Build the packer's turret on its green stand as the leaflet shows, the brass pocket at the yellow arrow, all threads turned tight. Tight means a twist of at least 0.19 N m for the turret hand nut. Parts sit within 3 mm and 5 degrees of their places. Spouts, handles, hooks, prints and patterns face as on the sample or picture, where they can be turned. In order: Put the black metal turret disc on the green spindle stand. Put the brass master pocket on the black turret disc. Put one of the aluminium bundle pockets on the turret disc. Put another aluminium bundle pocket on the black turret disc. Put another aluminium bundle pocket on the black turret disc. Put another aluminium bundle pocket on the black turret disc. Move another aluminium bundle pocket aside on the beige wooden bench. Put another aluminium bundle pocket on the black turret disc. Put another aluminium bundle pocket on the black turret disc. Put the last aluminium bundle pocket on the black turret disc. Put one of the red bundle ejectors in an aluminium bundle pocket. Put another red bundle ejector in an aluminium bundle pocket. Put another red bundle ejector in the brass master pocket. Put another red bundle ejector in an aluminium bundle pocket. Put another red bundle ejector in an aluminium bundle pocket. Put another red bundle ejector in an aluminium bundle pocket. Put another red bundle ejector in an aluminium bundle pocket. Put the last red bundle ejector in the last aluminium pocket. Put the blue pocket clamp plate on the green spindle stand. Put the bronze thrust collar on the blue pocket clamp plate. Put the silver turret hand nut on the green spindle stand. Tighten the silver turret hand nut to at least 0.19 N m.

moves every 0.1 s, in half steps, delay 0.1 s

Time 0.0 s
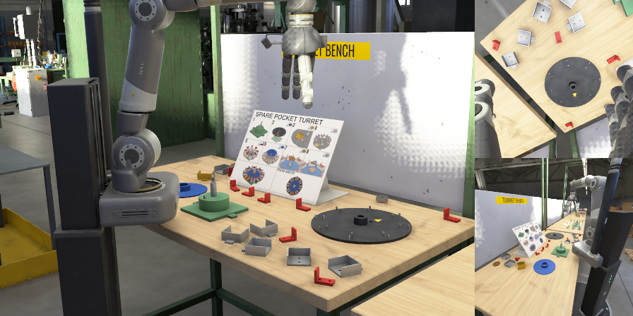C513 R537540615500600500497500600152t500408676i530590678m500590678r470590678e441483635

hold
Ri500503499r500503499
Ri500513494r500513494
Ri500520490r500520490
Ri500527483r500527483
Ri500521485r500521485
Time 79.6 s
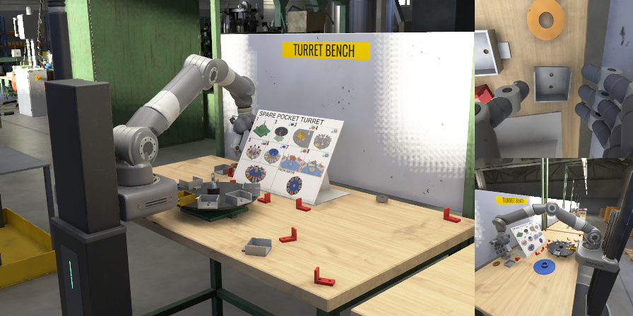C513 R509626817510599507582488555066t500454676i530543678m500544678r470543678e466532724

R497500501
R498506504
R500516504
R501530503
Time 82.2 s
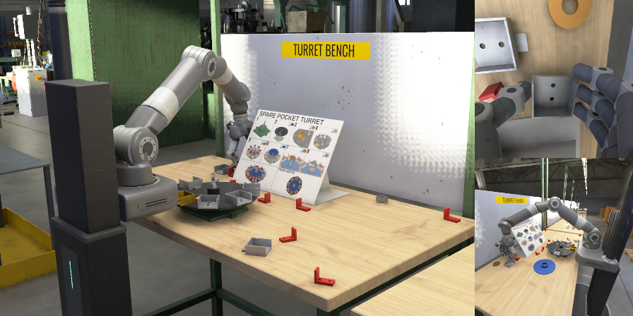C513 R505630807511599507585488551055t500461675i530532677m500539678r470538678e465523718

R482488449497510501500
R482488449499510502500
R485488448500510500500
R483488447500512500500
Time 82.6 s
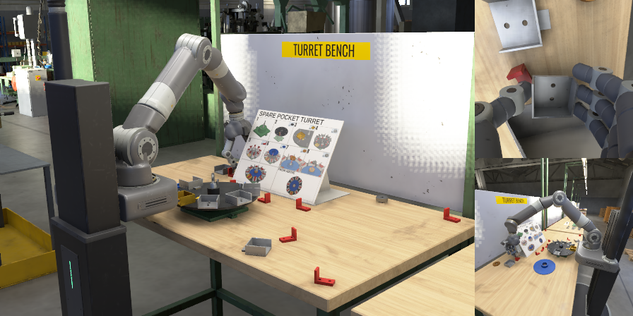C513 R501628796511599506589488545055t500461675i530532677m500539678r470538678e462513710

R482488449500510500500
R484488450498510499500
R485486448497510501500
R482486449499510502500
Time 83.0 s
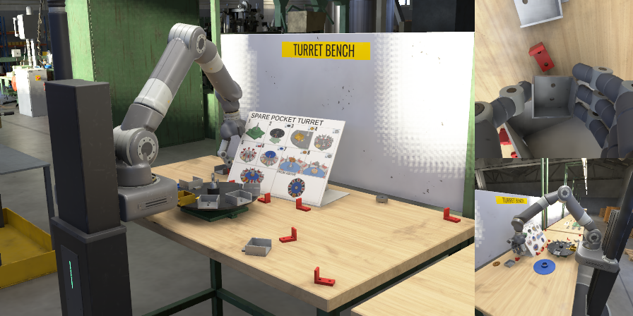C513 R497625785512599505592487537055t500461675i530532677m500539678r470538678e457505703

R485488448500510500500
R485488448500512500500
R482488449499512502500
R482488449499510502500e484476464
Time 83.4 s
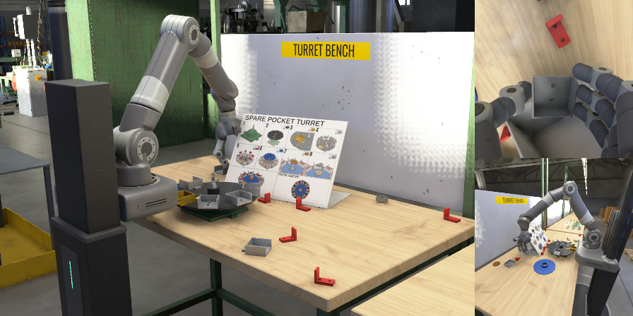C513 R494623774513599504595487530055t500461675i530532677m500539678r470538678e453499696

R484488450498510499500e484476464
R485486448498510499500e478476467
R482488449499510502500
R483488447499510502500
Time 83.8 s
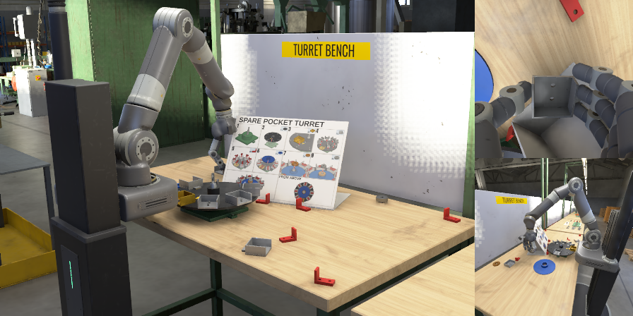C513 R490620763513599502597487522055t500461675i530532677m500539678r470538678e448493688

R485488448500510500500
R484488450500510500500
R482488449500510500500
R483488447499510502500
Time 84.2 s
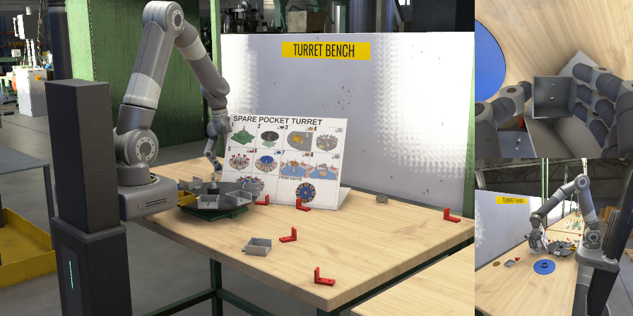C513 R486618751513599501598487515055t500461675i530532677m500539678r470538678e442489681

R483490447499510502500
R485490448500510500500
R485488448500512500500
R483488447499512502500
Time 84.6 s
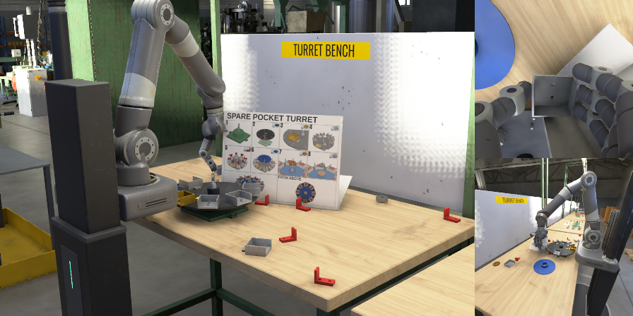C513 R483615740513599500599487507055t500461675i530532677m500539678r470538678e435485673

R483488447500510500500t500511498i500499500m500489499
R483494447500510500500i500497500m500486498r500497500
R484498450499510502500
R486504455496508503500t500510498m500484497r500498500
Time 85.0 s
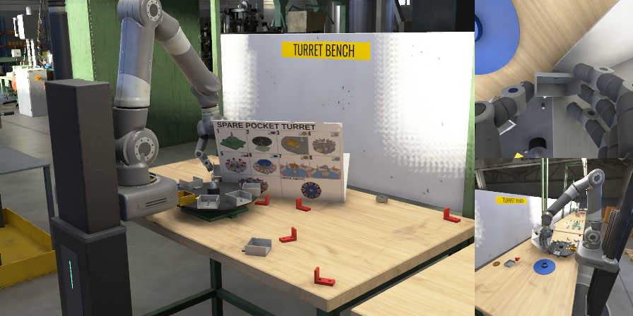C513 R479613730514599500599486499056t500463675i530533677m500542679r470530677e427483665

R487514463496506503500
R490524471496506505500
R494526486t500511498m500487498
R500514500t500509498i500495499m500494499r500496499
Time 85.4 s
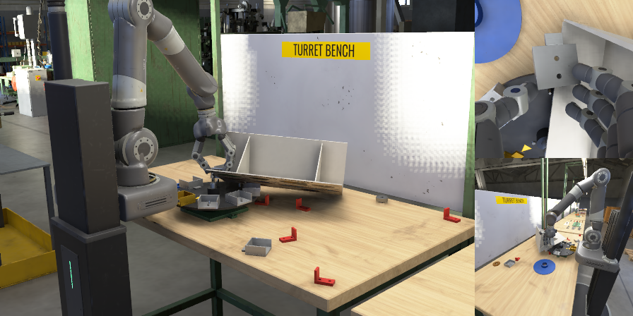C513 R477614722514599500599486495039t500469674i530531677m500531677r470529677e424482661

Rt500496502i500501501m500502501r500502501
hold
hold
hold
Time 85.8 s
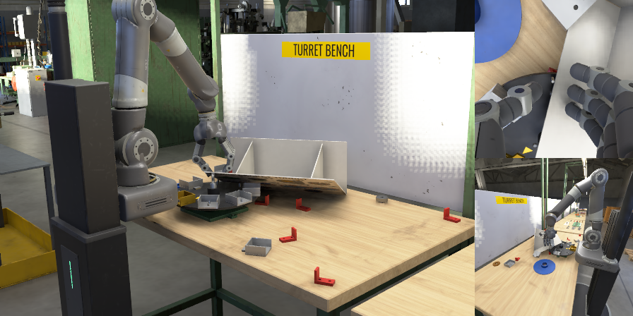C513 R477616722513599499599487494035t500471675i530530678m500529677r470529678e425482662

hold
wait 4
R500498500t500499500i500501500m500501500r500501500
R502486501t500490500i500509500m500510500r500509500
R507474508500502500500t500486500i500513500m500513500r500513500
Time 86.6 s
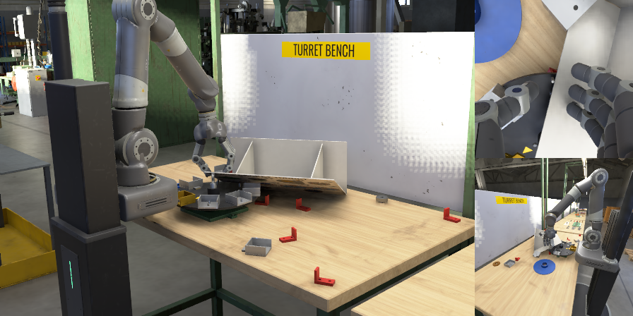C513 R477615722513599498599487494040t500467676i530531678m500531678r470531678e425482662

R525472527501508503500
R543482550500516504500t500493500m500506500
R557500565501526507500
R563514573501532507500
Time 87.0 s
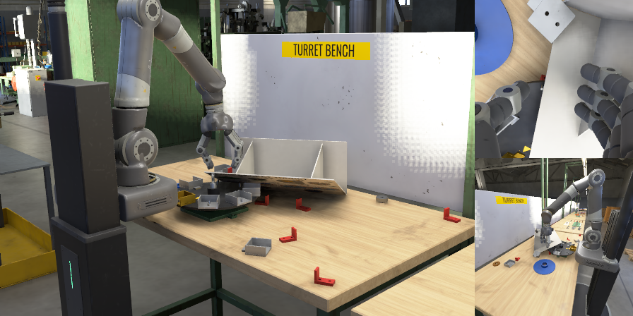C513 R483611730510599498598490485064t500455676i530543678m500543678r470543678e428483665

R563520573504534506500
R561522572504532506500
R562520570504532506500r500501500
R562522570506530505500
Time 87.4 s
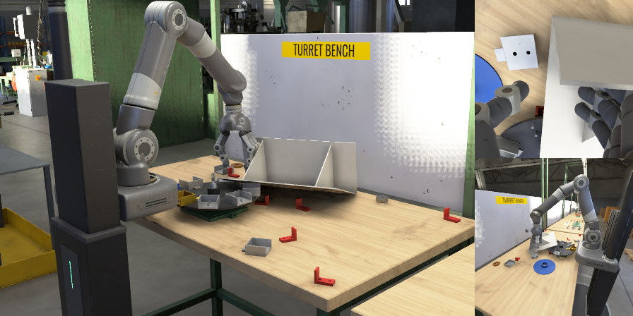C513 R497615746504600497592495461066t500454676i530543678m500543678r470543678e445489680

R551532556506526505500
R535542539505520503500
R519540520
R507530508503504499500
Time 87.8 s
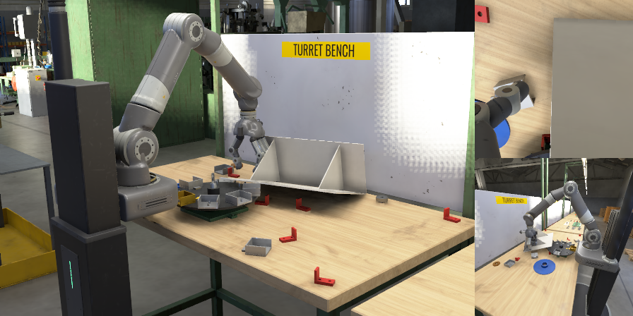C513 R507623757500600499584500445066t500454676i530543678m500543678r470543678e457498691

R500516500
R500506500
hold
hold
R492498503
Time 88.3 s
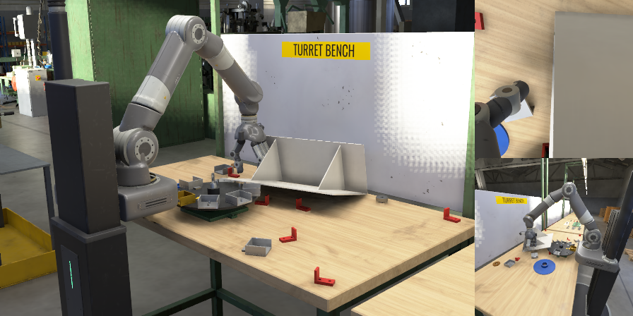C513 R507626758500600500583500444066t500454676i530543678m500543678r470543678e458500693

R484498506
R477500511
R473500514
R470500517
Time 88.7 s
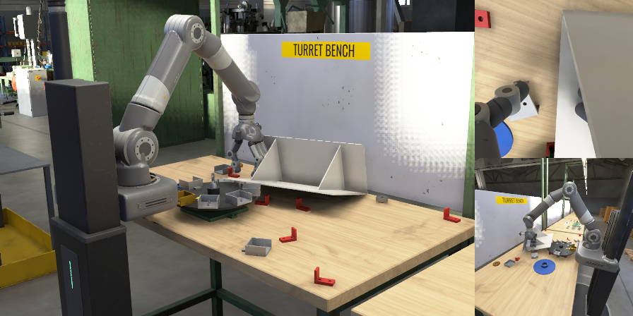C513 R504625759500600500583500444066t500454676i530543678m500543678r470543678e457499693

R464498518
R459496516
R455490511
R453474506
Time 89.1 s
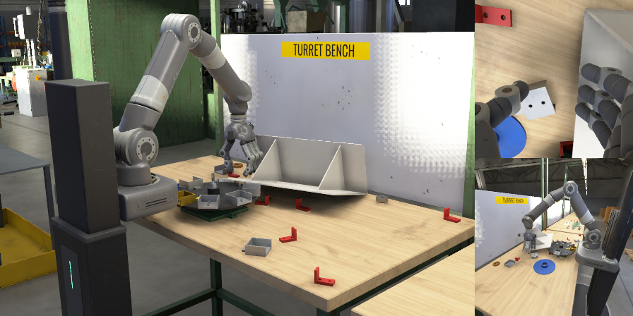C513 R496625763500600500583500444066t500454676i530543678m500543678r470543678e454498694

R453456502
R458438495
R464426492
R473418487
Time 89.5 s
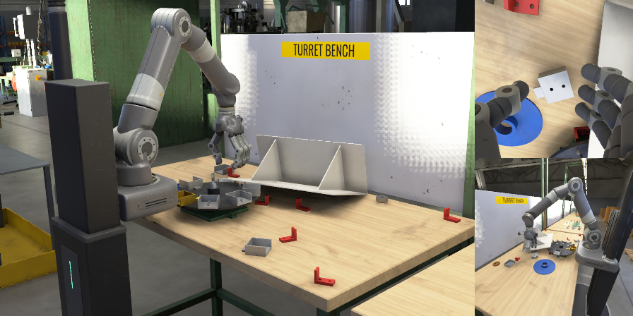C513 R486616763501600501583500444066t500454676i530543678m500543678r470543678e446493690

R481412484
R488408483
R492410480
R497420483
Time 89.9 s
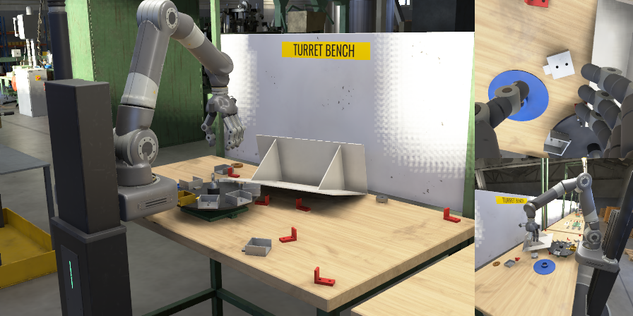C513 R482597760501600501583500444066t500454676i530543678m500543678r470543678e438487680

R500432487
R499462493
R501488498
hold
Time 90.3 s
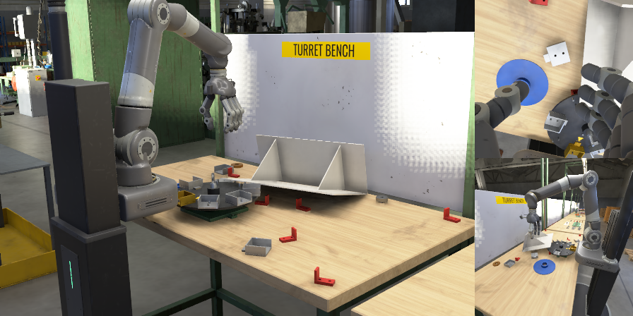C513 R481583757500600501583500444066t500454676i530543678m500543678r470543678e433485674

hold
hold
Re510502498
hold
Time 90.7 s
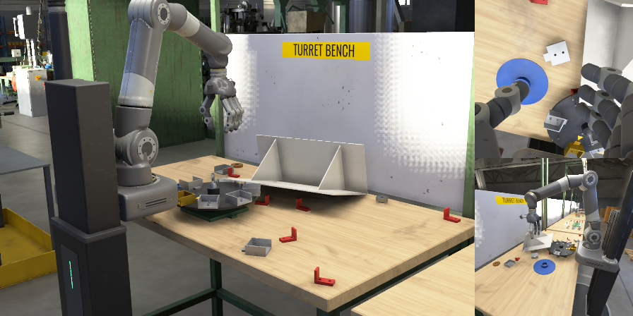C513 R481583757500600500583500444066t500454676i530543678m500543678r470543678e434485675

Re513500495
hold
Re514502494
hold
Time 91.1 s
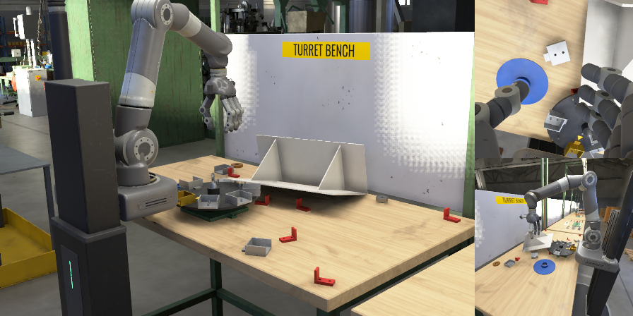C513 R481583757500600500583500444066t500454676i530543678m500543678r470543678e436485673

Re514502494
hold
Re515502492
hold
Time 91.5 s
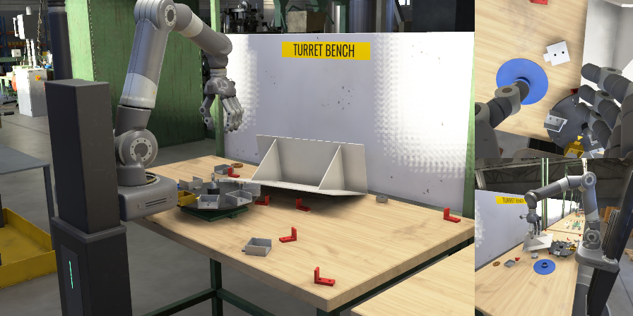C513 R481583757500600500583500444066t500454676i530543678m500543678r470543678e439486672

Re517502493
hold
Re520504492
Rt500501500i500499500m500499500r500499500e522506491
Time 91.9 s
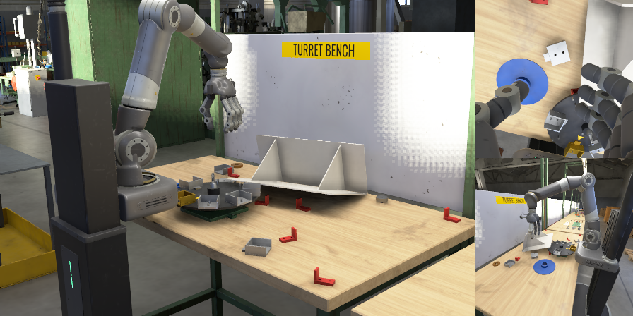C513 R481583757500600500583500444066t500454676i530543678m500543678r470543678e442486670

R506498492501498498500t500509500i500491500m500491500r500491500
R515498478500492496500t500512500i500488500m500488500r500488500
R527498462502486492500t500512500i500488500m500488500r500488500
R538498449503480488500t500501500i500499500m500499500r500499500
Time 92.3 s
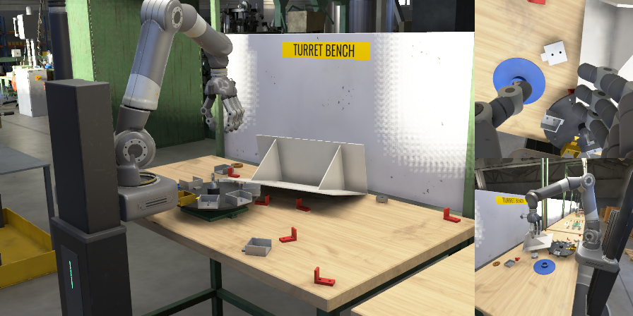C513 R483583755502600500584499447053t500460676i530536678m500537678r470536678e443486668

R545496439503476484500t500505499i500498500m500498500r500498500
R547496436503472479500t500504500i500496500m500496500r500496500
R544496437503470479500
R543498439503470479500t500501500i500499500m500500501r500499500
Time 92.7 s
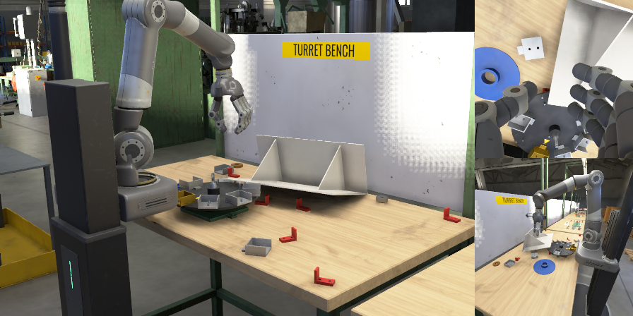C513 R492582743513599505592490462041t500467676i530531678m500531678r470531678e430483662

R542500440503470479500t500505499i500497500m500498500r500497500
R539500443504470478500t500500501i500499500m500499500r500499500
R536500444504470478500t500504499i500497499m500497499r500497499
R536500444503470479500t500500501i500499500m500499500r500499500
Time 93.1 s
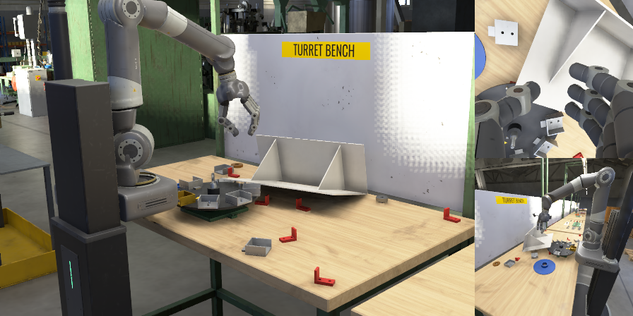C513 R502582730527596512596476484035t500470675i530527678m500529678r470528678e414482659

R538502445503470479500i500501500r500501500
R535502446503470479500
R532502447503470479500i500501500r500501500
R535504446503470479500
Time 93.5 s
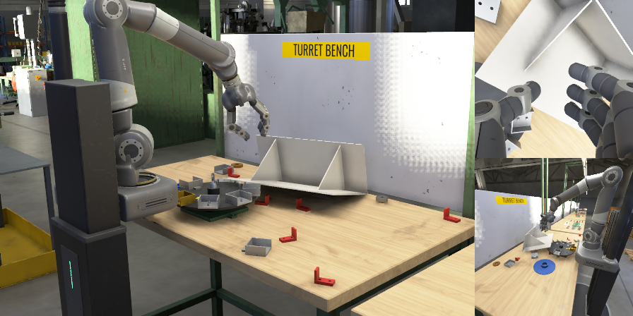C513 R510582718537590523592461505034t500470676i530527678m500528678r470528678e405483656

R535506446503470479500
R532506447503472479500
R529506450502474481500e506498478
R527508453503474484500e514498480
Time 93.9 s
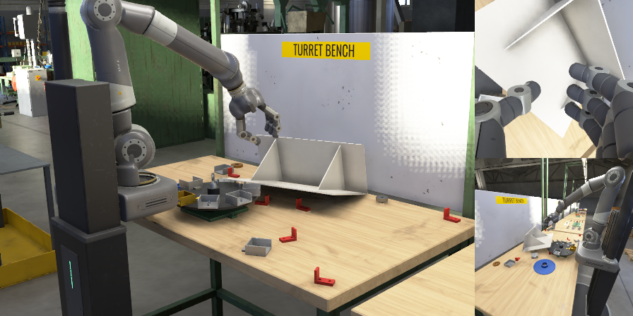C513 R518583706544583535582447523034t500470676i530528678m500528678r470528678e404483651

R527508458503476484500
R525510457503476484500
R524510456502478486500
R524512456502478486500
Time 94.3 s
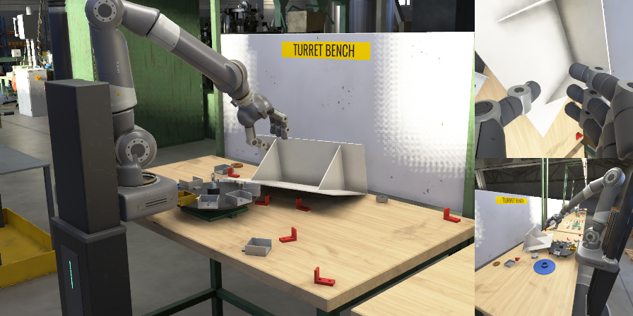C513 R523585697546576545569437535034t500470676i530528678m500528678r470528678e408482646

R524516454501478485500
R524520451501478485500
R524522451503478484500
R518532453503478484500
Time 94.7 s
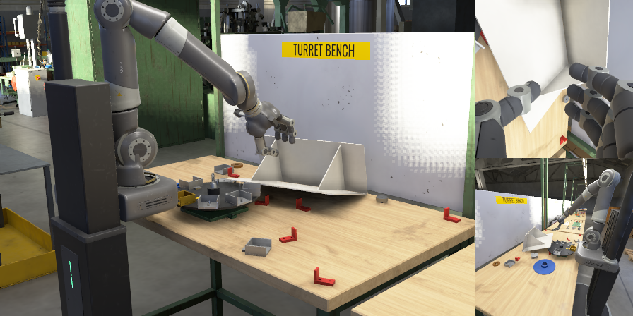C513 R528588687546570554555429544034t500470676i530528678m500528678r470528678e416482647

R513544455502478486500
R508554460502480486500
R501574471502484487500
R492588485500490491500e611528542
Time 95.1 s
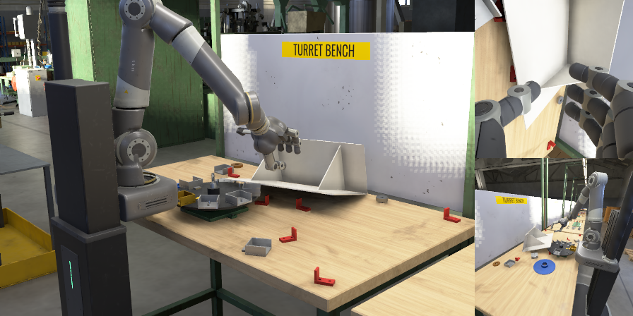C513 R532597677544563563539423550034t500470676i530528678m500528678r470528678e434483654

R492584494500494496500
R495568497
R497550496
R496534498
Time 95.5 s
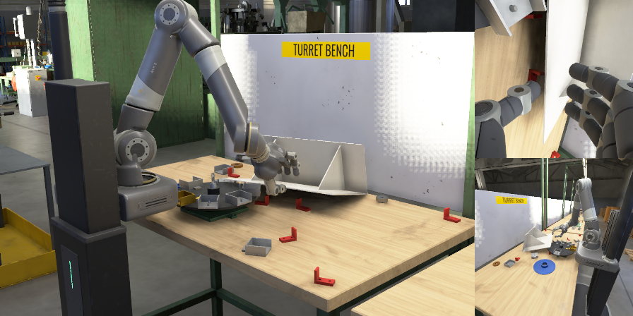C513 R530614675543561566533421551034t500470676i530528678m500528678r470528678e456490661

R497516501
R500504500
hold
hold
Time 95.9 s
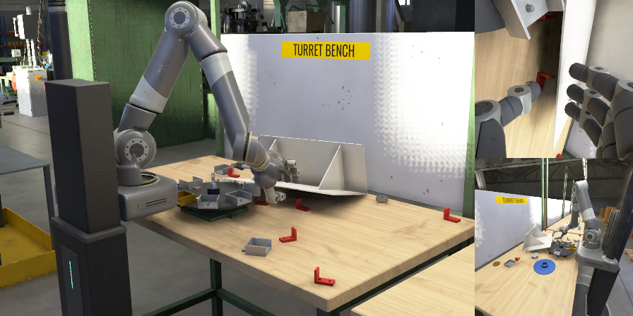C513 R530619675543561566533421551034t500470676i530528678m500528678r470528678e461492662

R507504512t500506499i500495500m500495500r500496500
R515508525
R518510531t500506499m500495500r500496500
R519508529t500504500i500496500m500496500r500496500
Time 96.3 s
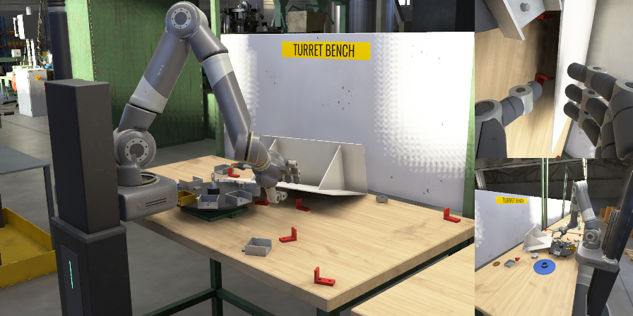C513 R532620677543561566533421552028t500473676i530524678m500524678r470525678e462493664

R517508528t500502500i500499500m500499500r500499500
R516508526t500505498i500497499m500497499r500498499
R510506516t500501500i500499500m500499500r500499500
R504500506500502500500t500505499i500498500m500497500r500498500
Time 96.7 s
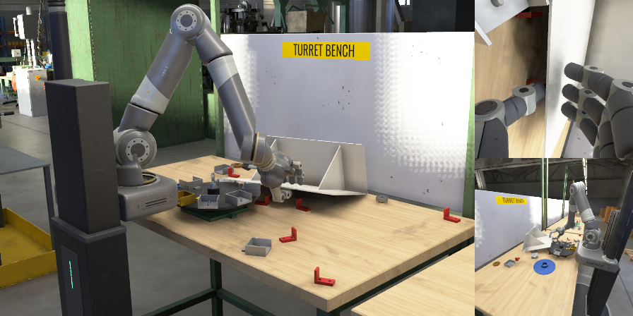C513 R536622684543562566533421552020t500477675i530521678m500521678r470522678e464494667

R500498500t500508498i500496499m500496499r500496499
Rt500499500i500500501m500499500r500500501
Rt500496502i500501501m500502501r500500501
Rt500494502m500503501
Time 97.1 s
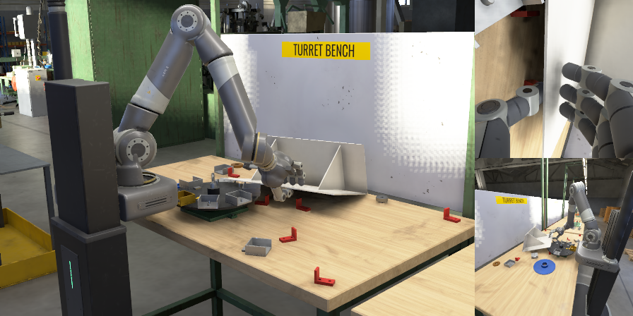C513 R536622684543562566534421551013t500482674i530519677m500518677r470520677e464494668

Rt500498501i500495500m500496500r500495500
hold
Ri500494500m500495500r500494500
Ri500494500m500495500r500495500
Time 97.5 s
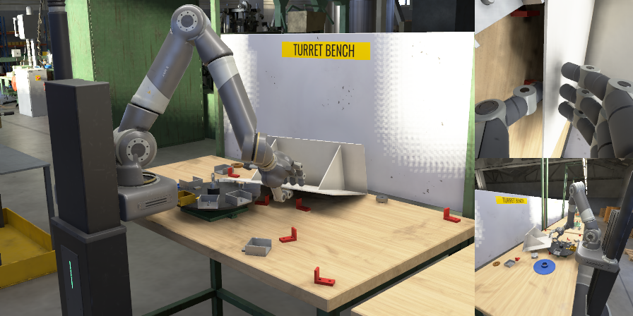C513 R536622684543562566534421551016t500478676i530517678m500517678r470517678e464494668

Ri500494500m500495500r500495500
Ri500494500m500495500r500494500
Ri500495500m500495500r500494500
Rt500501500i500499500m500500499r500499500
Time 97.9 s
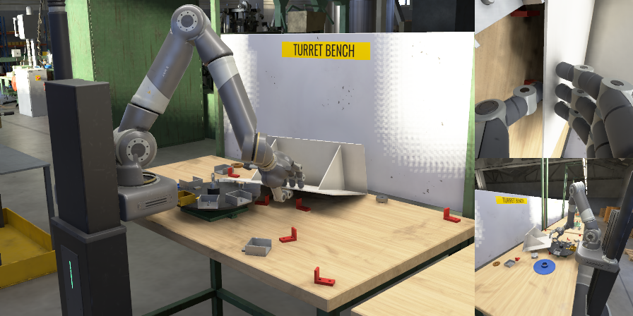C513 R536622684543562566534421551010t500478676i530510679m500511678r470511678e464494668

Rt500506498i500497498m500499499r500499499
Rt500512496i500494497m500496498r500496497
Rt500517493i500491496m500492497r500492496
Rt500515494i500491496
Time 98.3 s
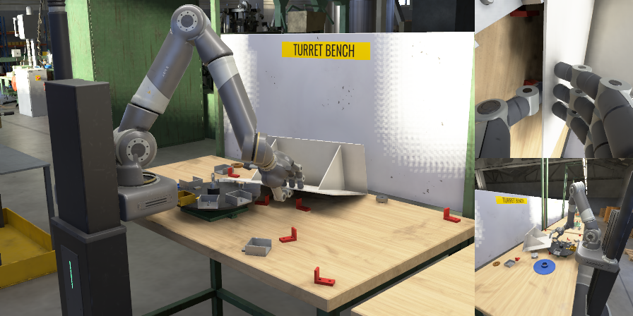C513 R536622684543562566534421551002t500483674i530508678m500508677r470508677e464494668

Rt500515494i500489496m500492497r500492497
hold
Rr500492497
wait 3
R498498499
R497494501497500501500
R495488502
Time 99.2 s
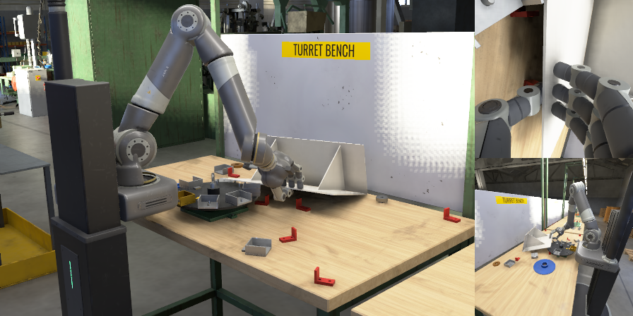C513 R536621684543561566534421551001t500483675i530507678m500507677r470507677e464494667

R492482503496502503500
R491476505496502503500
R489470508494502504500
R489468508494502504500
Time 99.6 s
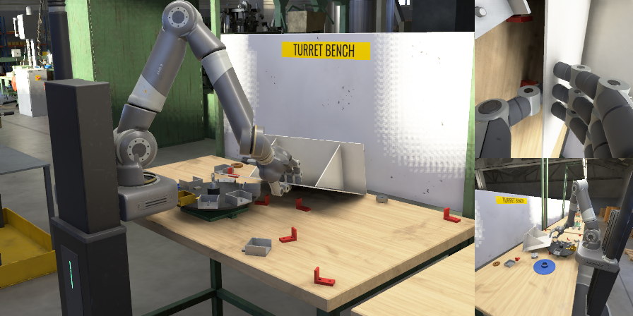C513 R534617685543563564536423552000t500483674i530507678m500507677r470507677e458491666

R489468508494502504500
R492472507494502504500t500515494i500489495m500492497
R495478506
R496488505497500501500
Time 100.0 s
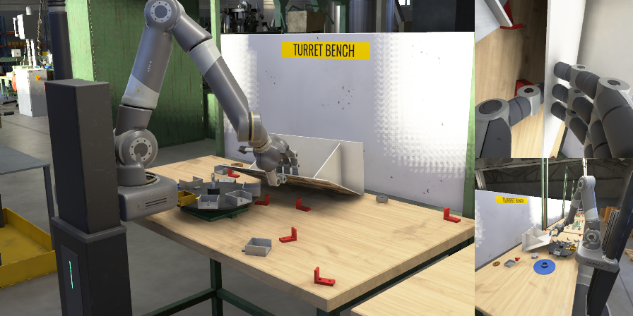C513 R532611687543567561539426555000t500484674i530508678m500507677r470507677e446486663

hold
hold
hold
R498490504497500501500
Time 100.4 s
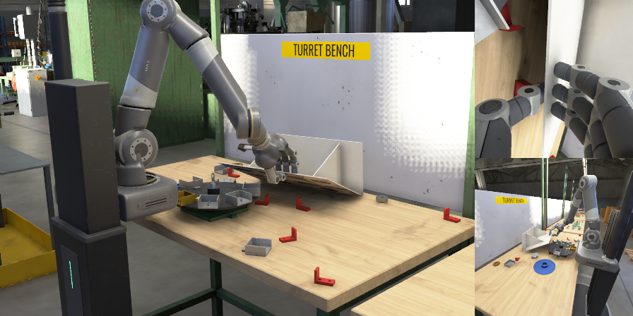C513 R532610687543567560539426555000t500484674i530508678m500507677r470507677e444485662

R496478509496500503500
R493470510496502505500
R492470512493502505500i500488495r500494498
R493466514493502505500
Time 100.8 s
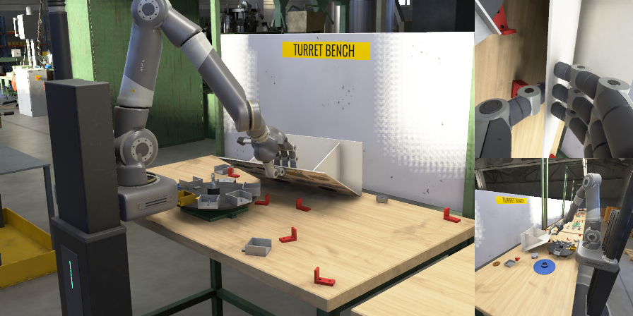C513 R531605689542570558541428556000t500484674i530507678m500507677r470507677e438484659

R491462518493502505500
R492460521491502505500
R494458522490502506500
R496456522491504509500
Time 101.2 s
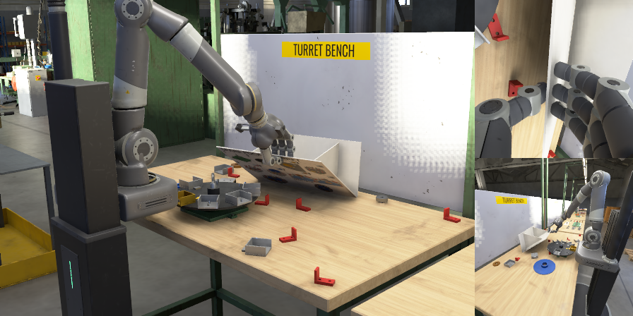C513 R529597693541575553545433559000t500485674i530507678m500507677r470506677e427482653

R497456525491504509500
R499456529489504508500
R500458531489504508500i500487494m500492496
R503462530489504508500
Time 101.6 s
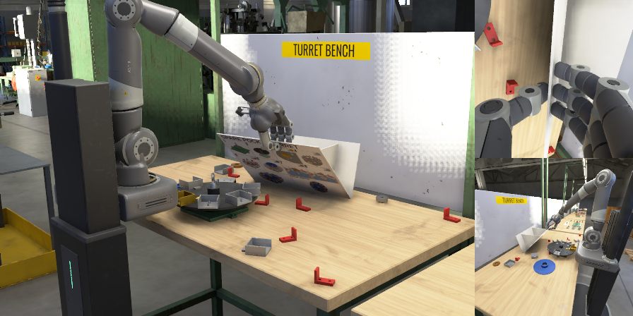C513 R529588699537581546551441562000t500485674i530507678m500507677r470506677e420482648

R504464529489504510500
R503466530489504510500
R503468530489504510500
R504470529488504512500
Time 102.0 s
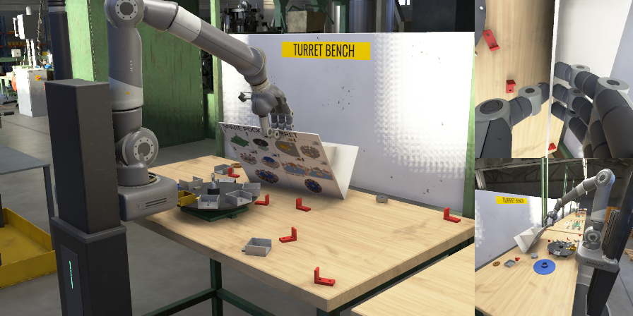C513 R530580705533587537557450565000t500485674i530507678m500507677r470506677e420482650

R505472527488504512500
R505476527486504511500
R503478526488502512500
R503482521488502512500
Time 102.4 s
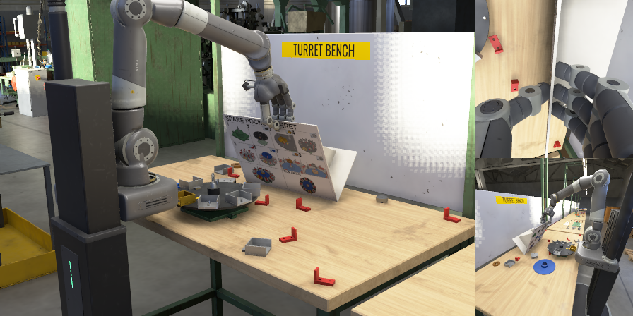C513 R530574711526593527564462567000t500485674i530507678m500506677r470506677e424482654

R504486520489502510500
R503490517491502509500
R503492512492502507500
R501494507
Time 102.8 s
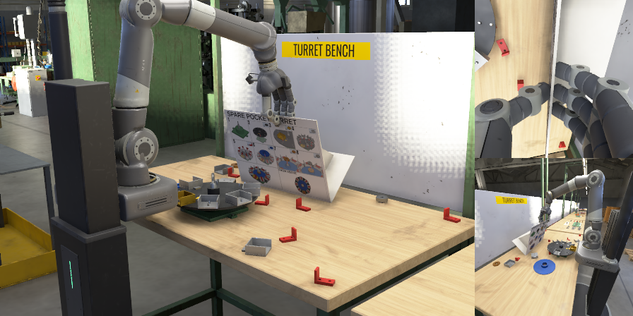C513 R531572714520596520568472568000t500485674i530507678m500506677r470506677e430482660

hold
hold
hold
R505494504499500502500
